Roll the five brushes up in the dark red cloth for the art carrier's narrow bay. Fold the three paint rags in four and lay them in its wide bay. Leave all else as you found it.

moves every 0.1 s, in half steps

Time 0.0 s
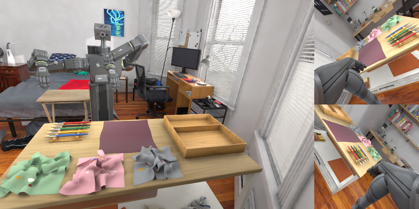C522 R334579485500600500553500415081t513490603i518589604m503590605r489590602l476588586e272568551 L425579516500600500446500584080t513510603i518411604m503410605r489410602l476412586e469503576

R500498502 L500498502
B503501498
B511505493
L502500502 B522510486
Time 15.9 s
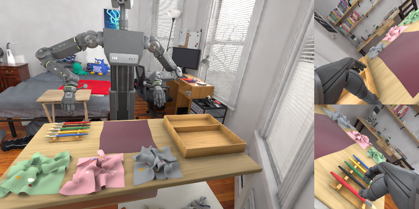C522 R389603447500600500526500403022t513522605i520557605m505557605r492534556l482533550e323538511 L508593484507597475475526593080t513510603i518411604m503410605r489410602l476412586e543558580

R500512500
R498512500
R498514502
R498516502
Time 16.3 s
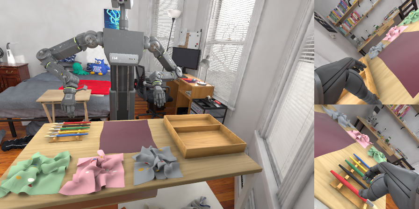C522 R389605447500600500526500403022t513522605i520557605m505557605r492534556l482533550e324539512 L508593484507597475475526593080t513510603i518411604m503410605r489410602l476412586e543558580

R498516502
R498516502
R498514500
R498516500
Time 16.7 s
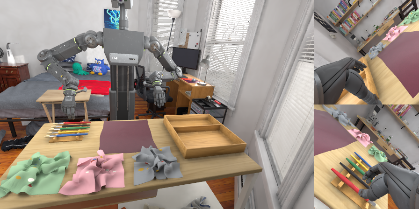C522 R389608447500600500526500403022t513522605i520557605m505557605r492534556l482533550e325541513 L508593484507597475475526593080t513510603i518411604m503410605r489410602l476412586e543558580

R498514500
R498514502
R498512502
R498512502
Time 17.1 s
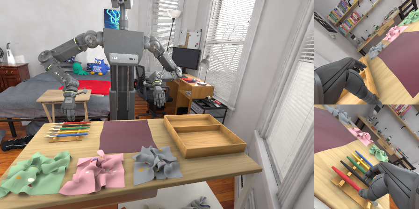C522 R388611447500600500526500403022t513522605i520557605m505557605r492534556l482533550e325542513 L508593484507597475475526593080t513510603i518411604m503410605r489410602l476412586e543558580

R498512500
R500510500
R500508500
hold
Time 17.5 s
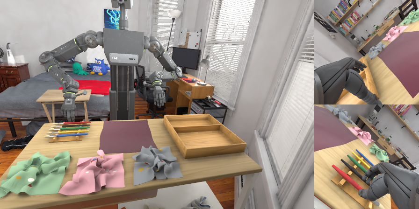C522 R388613447500600500526500403022t513522605i520557605m505557605r492534556l482533550e326543514 L508593484507597475475526593080t513510603i518411604m503410605r489410602l476412586e543558580

R500502502
hold
hold
R500502502
R500506502
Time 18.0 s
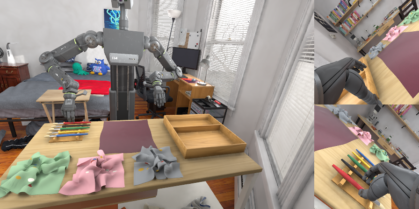C522 R388613447500600500526500403022t513522605i520557605m505557605r492534556l482533550e326544514 L508593484507597475475526593080t513510603i518411604m503410605r489410602l476412586e543558580

R498508502
R498512502
R500512502
R501514504
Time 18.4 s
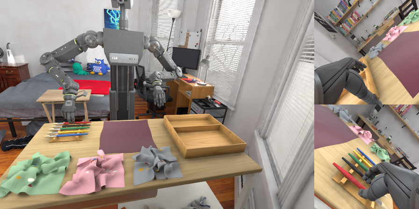C522 R388615447500600500526500403022t513522605i520557605m505557605r492534556l482533550e327545514 L508593484507597475475526593080t513510603i518411604m503410605r489410602l476412586e543558580

R500514502
R500514502
R500514502
R500512502
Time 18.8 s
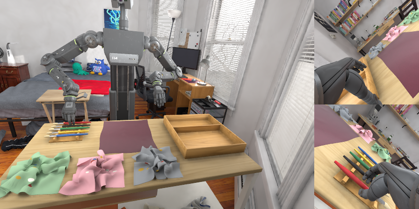C522 R388617447500600500526500403022t513522605i520557605m505557605r492534556l482533550e328546515 L508593484507597475475526593080t513510603i518411604m503410605r489410602l476412586e543558580

R500512502
R500498502
hold
hold
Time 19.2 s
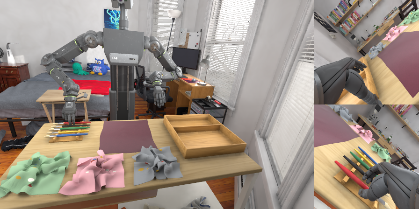C522 R388617447500600499526499403022t513522605i520557605m505557605r492534556l482533550e328547515 L508593484507597475475526593080t513510603i518411604m503410605r489410602l476412586e543558580

Rm500500501
hold
hold
hold
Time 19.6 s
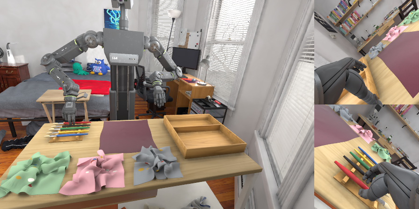C522 R388617447500600500526500403022t513522605i520557605m505557606r492534556l482533550e328547515 L508593484507597475475526593080t513510603i518411604m503410605r489410602l476412586e543558580

R498500502496500499500
R498500502489500496500
R497500505480500493500
R499500506476500492500m500500499
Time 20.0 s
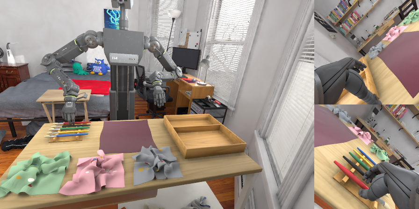C522 R388617447502600493526493404022t513522605i520557605m505557606r492534556l482533550e327547517 L508593484507597475475526593080t513510603i518411604m503410605r489410602l476412586e543558580

R499502506476500492500
R499502506479500496500
R499504504483500497500
R498504502485500497500
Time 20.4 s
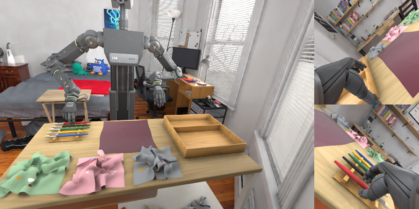C522 R388618448505598482525481405022t513522605i520557605m505557605r492534556l482533550e329550524 L508593484507597475475526593080t513510603i518411604m503410605r489410602l476412586e543558580

R500506502489500496500
R501508504491500498500
R501506504494502499500
R500504502494500499500
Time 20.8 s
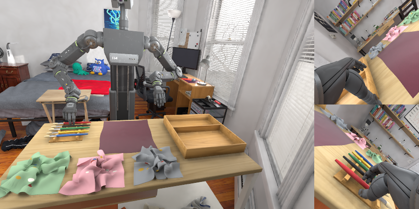C522 R388619448507597477525476406022t513522605i520557605m505557605r492534556l482533550e330552528 L508593484507597475475526593080t513510603i518411604m503410605r489410602l476412586e543558580

hold
hold
hold
Rt500502500i500499500
Rt500505500i500495500m500496500
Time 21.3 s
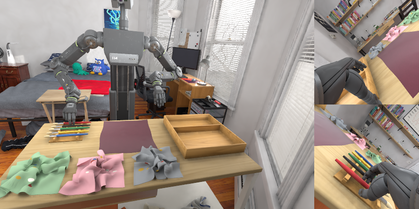C522 R388619447507597476525475407021t513523605i520556605m505557605r492534556l482533550e331553530 L508593484507597475475526593080t513510603i518411604m503410605r489410602l476412586e543558580

Rt500505500
Rt500505500i500495500m500496500
Rt500505500i500495500m500496500
Rt500505500i500495500m500496500
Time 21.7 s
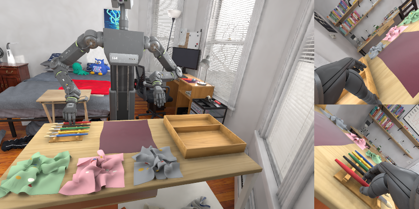C522 R388619447507597476525475407009t513529605i521550606m505551605r492534556l482533550e331553530 L508593484507597475475526593080t513510603i518411604m503410605r489410602l476412586e543558580

Rt500505500i499494500m500496500
Rt500500499i499499500m500495500
Rt500506498i499497499m500499499r500500499l500500499
Rt501512496i499495498m500497498r500500497l500500498
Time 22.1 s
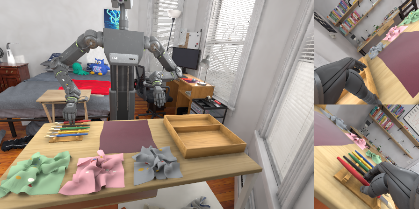C522 R388619447507597476525475407003t513532604i520547605m505548605r492534556l482533550e331553529 L508593484507597475475526593080t513510603i518411604m503410605r489410602l476412586e543558580

Rt501517494i499492497m500495497
Rl501500498
Rt501508497r500500498l501500498
Rr500500498
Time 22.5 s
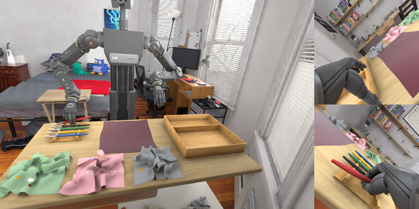C522 R388619447507597476525475407000t513539602i520545605m506545603r492534553l483533547e331553529 L508593484507597475475526593080t513510603i518411604m503410605r489410602l476412586e543558580

Rt501507497r500500498l500500498
Rm499497499r500500498l500500498
Rr500500498
Rr500500498l500500498
Rr500500498l500501498
Rr500501498
hold
Rl500501499
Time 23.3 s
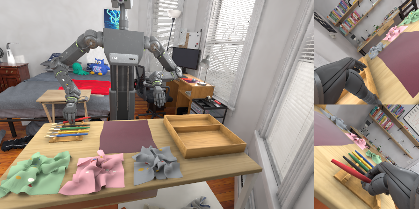C522 R388619447507597476525475407000t513539602i520545605m505545603r492534548l482535543e331553529 L508593484507597475475526593080t513510603i518411604m503410605r489410602l476412586e543558580

Rr500501499
hold
R500492502
R502486502r499501499
R502474502
R504468501
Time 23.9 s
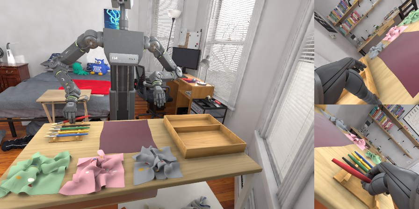C522 R388617448507597476525475407000t513539602i520545605m505545603r491536547l482535543e330552529 L508593484507597475475526593080t513510603i518411604m503410605r489410602l476412586e543558580

R502462502r500501500
R504464501
R502470502
R502478502t500493503i500502501m501503502r500499502l500500502
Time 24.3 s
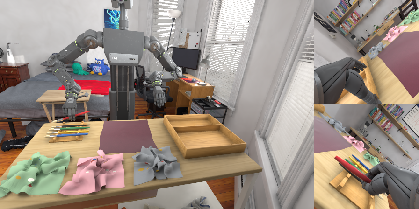C522 R389612448507597476525475407000t513539602i520545605m505545603r491536547l482535543e328549528 L508593484507597475475526593080t513510603i518411604m503410605r489410602l476412586e543558580

R502486502t500497503i500497501m501498502r500497509l501498507
Rt500499502r500498508
Rt500501500
Rt501506497i499496498m499499498r500500501l500500501
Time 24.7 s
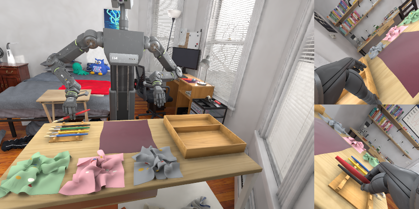C522 R389610448507597476525475406000t512534605i521545607m506544606r492534555l482533549e327548528 L508593484507597475475526593080t513510603i518411604m503410605r489410602l476412586e543558580

Rt502513495i498493497m499497497r500500498l500500498
Rt503516493i497493496m499495496
R507496503498502500500t502513494i498494497r500500497e502502498
R517492503498504502500t502512495i498493497l501500498e507512497
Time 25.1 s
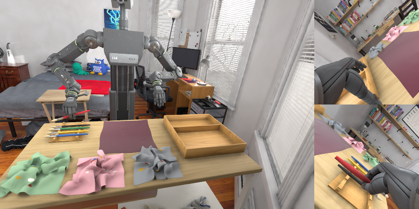C522 R389610448507597476525475406000t513539603i520544605m505543604r492534553l482533548e327548528 L508593484507597475475526593080t513510603i518411604m503410605r489410602l476412586e543558580

R533488504499508506500t502510496r500500498
R550486507498510509500r500500498l501501498
R567484508498512511500r500500498l500500498
R575484510498512511500r500500498l500500498
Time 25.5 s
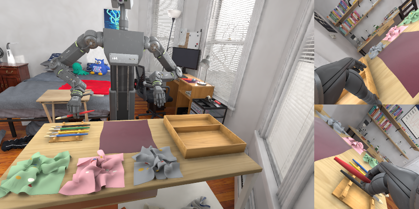C522 R396608448502597474521475406000t512538603i520543605m505543604r492534550l483533545e332555528 L508593484507597475475526593080t513510603i518411604m503410605r489410602l476412586e543558580

R583490511498512511500r500501498l500500498
R590494512498512511500r500501498l500501499
R604500513498514511500e611582496
R617502515498516513500r500501499e635582501
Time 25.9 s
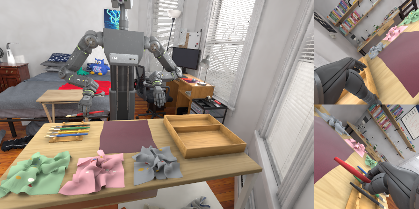C522 R410607450493596474516475405000t513538603i520543605m505543604r492534548l482534544e347568528 L508593484507597475475526593080t513510603i518411604m503410605r489410602l476412586e543558579

R630504519498516513500l500501499e667582522
R638504519498516513500e691570540
R641506523498516513500r500501499e687550534
R640506521498516513500e677528524
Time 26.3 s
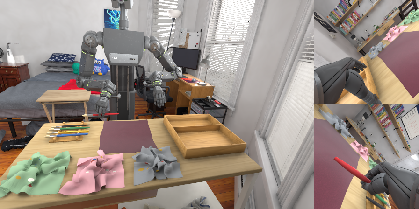C522 R431608453484595474508475404000t513538603i520543605m505543604r492535547l482535543e375580532 L508593484507597475475526593080t513510603i518411604m503410605r489410602l476412586e543558580

R632508522500514510500e652512506
R621510518499512508500e624502487
R603510515499508506500
R582510513499506504500
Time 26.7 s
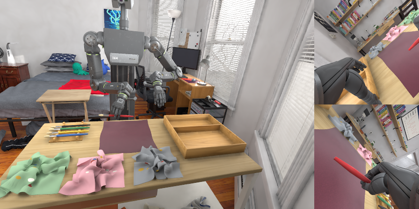C522 R452610456476594475502475403000t513538603i520543605m505543604r492536547l482535543e398581531 L508593484506597475475526593080t513510603i518411604m503410605r489410602l476412586e543558580

R559512511
R543516510
R530522509
R523528506e512498486
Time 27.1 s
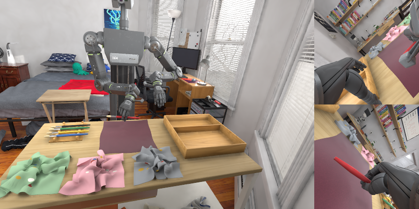C522 R460613458474593475501474403000t513538603i520543605m505543604r492536547l482535543e406580530 L508593484506597475475526593080t513510603i518411604m503410605r489410602l476412586e543558580

R519532505e507500480
R515532503e504500477
R513528504e503500483
R509520502e504500487
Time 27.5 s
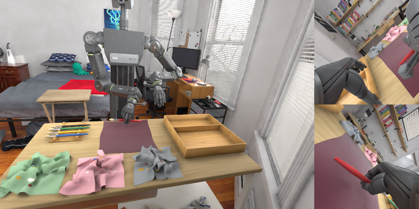C522 R464618458475593475501474403000t513538603i520543605m505543604r492536547l482535543e407580527 L508593484506597475475526593080t513510603i518411604m503410605r489410602l476412586e543558580

R505512503e502500491
hold
hold
hold
hold
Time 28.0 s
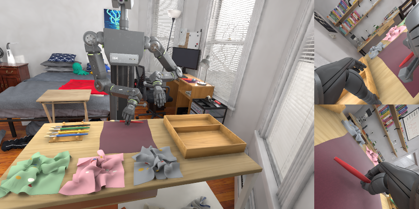C522 R465620458475594475501475403000t513538603i520543605m505543604r492536547l482535543e407580526 L508593484506597475475526593080t513510603i518411604m503410605r489410602l476412586e543558580

hold
R496500501
R496500499
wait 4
R496500503
R496504503
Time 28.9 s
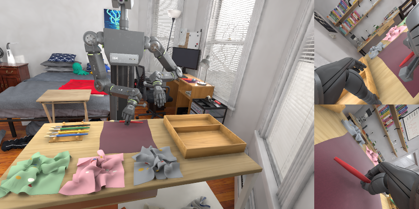C522 R464620458475594475501475403000t513538603i520543605m505543604r492536547l482535543e407580526 L508593484506597475475526593080t513510603i518411604m503410605r489410602l476412586e543558580

R498508502
R498512500e496500491
R498512500e495500487
R498512500e495500487
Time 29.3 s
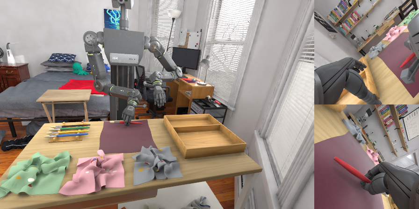C522 R464622458475593475501474403000t513538603i520543605m505543604r492536547l482535543e406580525 L508593484506597475475526593080t513510603i518411604m503410605r489410602l476412586e543558580

R498510500e496500491
R498508502t502511495
R498498502
hold
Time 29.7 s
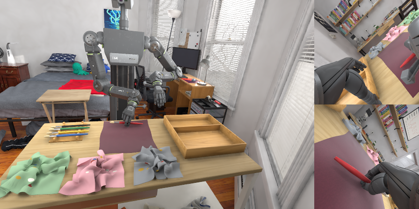C522 R464622458475593475501474403000t513539603i520544605m505543604r492536547l482535543e406580524 L508593484506597475475526593080t513510603i518411604m503410605r489410602l476412586e543558580

R498498500
hold
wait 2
Rt501508497i498495498m500497499l500500501
Rt501498500i500503500m501504501r500499501
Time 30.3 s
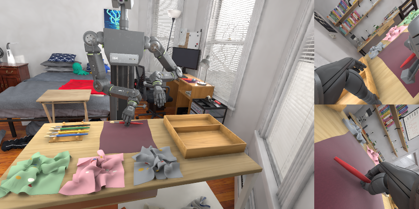C522 R464622458475594475501475403000t513539603i520544605m505543604r492536547l482535543e406580524 L508593484506597475475526593080t513510603i518411604m503410605r489410602l476412586e543558580

Rt500486501i500512500m501512501r500499505l500499504
Rt500483502i501514501m500514501r500498508l501498506
Rt500485501i500511500
Rt500486501
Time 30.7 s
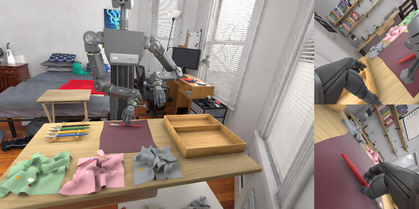C522 R464621458475594475501474403015t512528603i520557606m505557605r492534554l482533548e406580524 L508593484506597475475526593080t513510603i518411604m503410605r489410602l476412586e543558580

Rt501487501l500500502
Rt501488502
R496504503t501488502
Rt502488502
Rt502488502
Rt502488502
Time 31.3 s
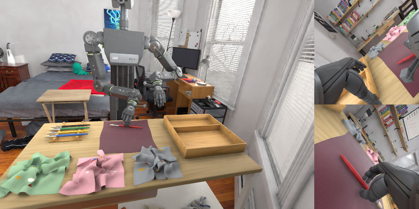C522 R464621458475594475501474403022t512523603i520558605m505558605r492534555l482533550e406580524 L508593484506597475475526593080t513510603i518411604m503410605r489410602l476412586e543558580

R496506503t502487502
hold
Rt503486502
R496508503
hold
Rt503485502
Rt504485502
hold
Rt504484502
hold
Rt505483502
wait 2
R496508503504500497500t505482502
R496508501509500492500
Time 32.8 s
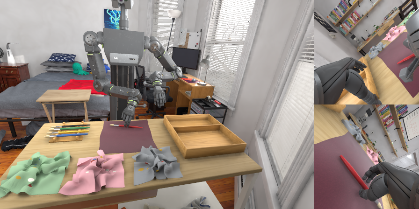C522 R464621458475594475501475403023t512522604i520558605m505558605r492534555l482533550e406580524 L508593484506597475475526593080t513510603i518411604m503410605r489410602l476412586e543558580

R493506497516500487500t506482502e484502489
R493506495519498482500t506482501
R493508495521498480500e471502477
R495510495518500478500e474502480
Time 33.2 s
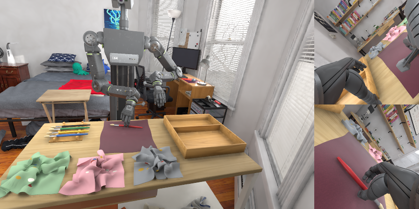C522 R464621457484597484500484401028t513517606i520558605m505558605r492534555l482533550e403581522 L508593484506597475475526593080t513510603i518411604m503410605r489410602l476412586e543558580

R495512495518500478500t505487500
R495514495516500479500t505490500
R495514495515500481500t505492500
R497514496509502484500t505495500
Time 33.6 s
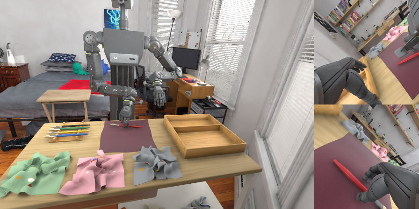C522 R464621456495600494499494400033t513512606i520558605m505558605r492534555l482533550e400581520 L508593484506597475475526593080t513510603i518411604m503410605r489410602l476412586e543558580

Rt505497500
Rt505500500
R498510502500500498500t505502500
Rt505504499
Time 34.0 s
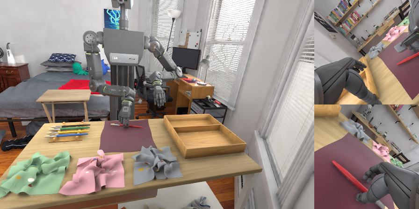C522 R464622456500600497498497400034t512511605i520558605m505558605r492534555l482533550e400581520 L508593485506597475475526593080t513510603i518411604m503410605r489410602l476412586e543558580

Rt505506499
Rt505507499
Rt503502500m500499500
Rt500506500i500496500m500495500
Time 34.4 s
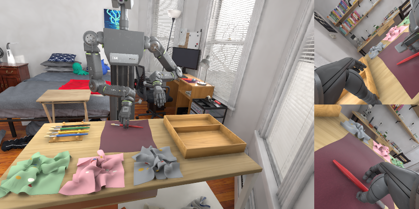C522 R464622456500600497498497400031t514514604i520558605m505558605r492534555l482533550e400581520 L508593485506597475475526593080t513510603i518411604m503410605r489410602l476412586e543558580

Rt499506500
Rt499506500i500496500m500495500
Rt499506500i500495500m500495500
Rt499506500m500495500
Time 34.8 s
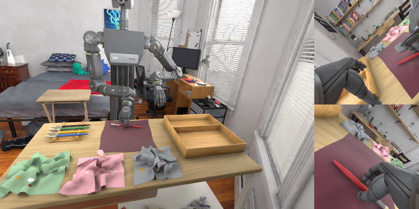C522 R465622456500600497498497400023t513516605i520553605m505552605r492534555l482533550e400581520 L508593485506597475475526593080t513510603i518411604m503410605r489410602l476412586e543558580

Rt500506500i500495500m500495500
Rt500507500i500495500m500495500
Rt500507500i500495500m500495500
Rt500508500i500495500m500495500
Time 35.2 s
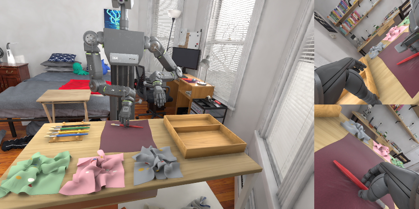C522 R465622456500600497498497400014t513520605i520547605m505546606r492534555l482533550e400581520 L508593485506597475475526593080t513510603i518411604m503410605r489410602l476412586e543558580

Rt500508500i500495500m500495500
Rt500503499i500495499m500499499
Rt500506499i500497500m500498499
Rt501511498i499497499m500496498r500500499l500500499
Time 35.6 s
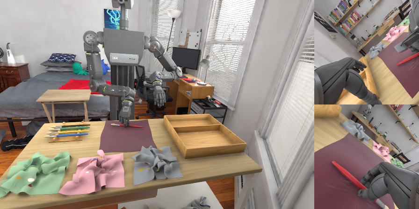C522 R465622456500600497498497400011t512520605i521543606m505544606r492534555l482533550e400581520 L508593485506597475475526593080t513510603i518411604m503410605r489410602l476412586e543558580

Rr500500498l500500498
hold
Rr500500498l500500498
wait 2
Rr500501498l500501499
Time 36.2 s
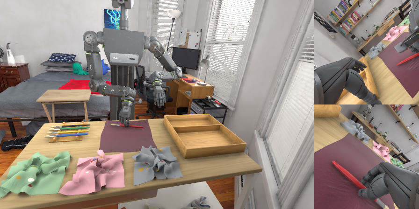C522 R465622456500600497498497400009t512522605i520544606m505543606r492534552l482533547e400581520 L508593485506597475475526593080t513510603i518411604m503410605r489410602l476412586e543558580

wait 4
R496508499
R496504499
R496500499
R496496501
R496494501
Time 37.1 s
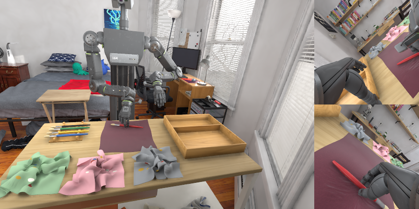C522 R465622456500600497498497400009t513522605i521544606m505544606r492535551l482534547e400581520 L508593484506597475475526593080t513510603i518411604m503410605r489410602l476412586e543558580

R496492503
R496494503500496500500
R499496504500490500500
R499498504500480500500
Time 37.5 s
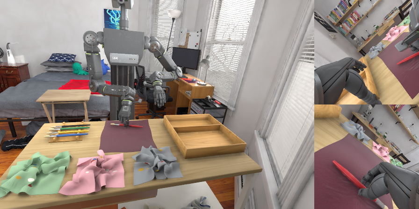C522 R464621456500600497500497400009t513522605i521544606m505544606r492535551l482534547e399581520 L508593484506597475475526593080t513510603i518411604m503410605r489410602l476412586e543558580

R501498504500472500500
R499500504500468500500
R499500506500468500500
R499500506500472500500
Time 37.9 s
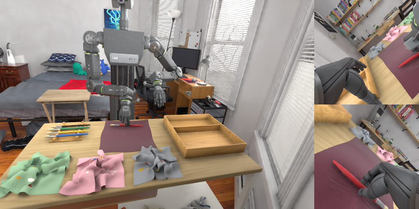C522 R465621457500600497516497401009t513522605i521544606m505544606r492535551l482534547e394581519 L508593484506597475475526593080t513510603i518411604m503410605r489410602l476412586e543558580

R499500504500478498500
hold
hold
hold
